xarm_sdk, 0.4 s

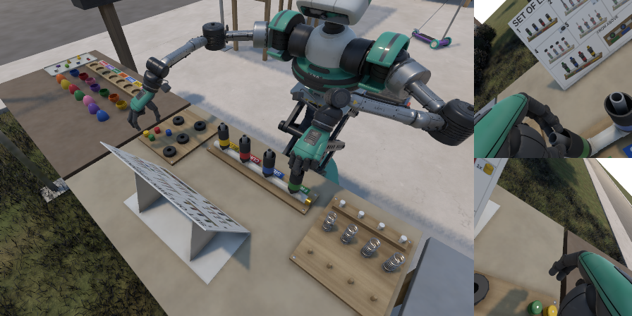R 690 -412 106, 0 -2 -100, 97 -22 0, 68, tips 15 6 124, 24 88 126, 6 89 125, -10 40 66, -21 39 60. L 532 184 147, -2 -1 -100, -100 -1 2, 14, tips 16 -30 125, 24 -59 126, 6 -60 126, -10 -41 60, -21 -40 55. Base. Camera 991 375 699, -48 -48 -73, -67 74 -3
right.set_servo_cartesian([690.4, -411.7, 105.5, 179.8, 0.9, 77.1])
right.set_gripper_position(600)
right.move_thumb(15.1, 5.8, 124.4)
right.move_index(23.9, 88.4, 125.6)
right.move_middle(6.2, 88.8, 125.3)
right.move_ring(-10.1, 40.4, 66.4)
right.move_little(-21.0, 39.4, 59.7)
left.set_servo_cartesian([532.0, 183.6, 146.9, 179.1, -0.3, -89.3])
left.set_gripper_position(127)
left.move_thumb(15.5, -30.1, 124.7)
left.move_index(23.8, -58.6, 125.7)
left.move_middle(6.2, -60.4, 125.7)
left.move_ring(-9.5, -41.1, 60.2)
left.move_little(-21.1, -40.0, 54.6)
base.move(0.0, 0.0, 0.0)

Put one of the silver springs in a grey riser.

right.set_gripper_position(602)
right.move_thumb(15.2, 5.5, 124.4)
right.move_index(23.8, 88.6, 125.6)
right.move_middle(6.0, 89.3, 125.3)
right.move_ring(-10.2, 40.7, 66.0)
right.move_little(-21.5, 39.4, 59.0)
left.set_servo_cartesian([534.3, 192.9, 183.1, 179.1, -0.4, -88.6])
left.set_gripper_position(382)
left.move_thumb(15.4, -16.5, 124.7)
left.move_index(23.8, -75.1, 125.7)
left.move_middle(6.3, -75.8, 125.7)
left.move_ring(-9.5, -41.1, 62.2)
left.move_little(-21.1, -40.0, 56.6)
base.move(0.0, -0.1, 0.0)
